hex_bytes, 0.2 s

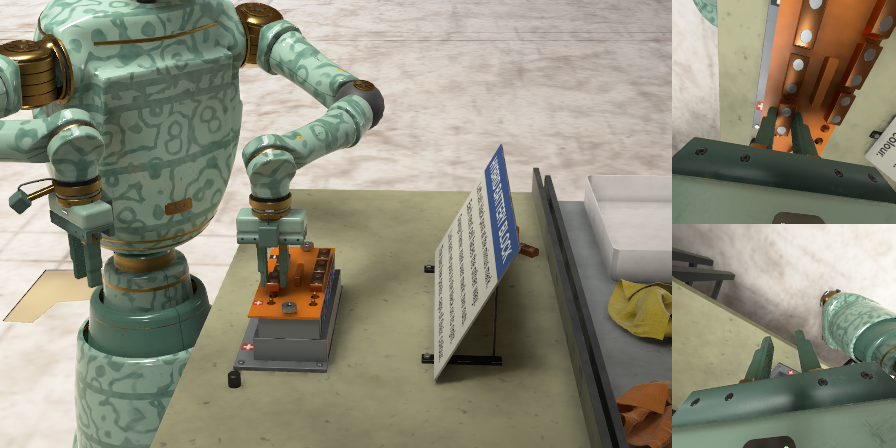R -382 657 1427, 0 100 1, -65 -1 76, 31. L -118 757 1611, 0 100 1, 100 0 -8, 21. Base. Camera 875, -1 38 93, 100 2 0

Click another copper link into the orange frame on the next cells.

800800800800800800B757F97FD8397FB80D7F6FF7800800800
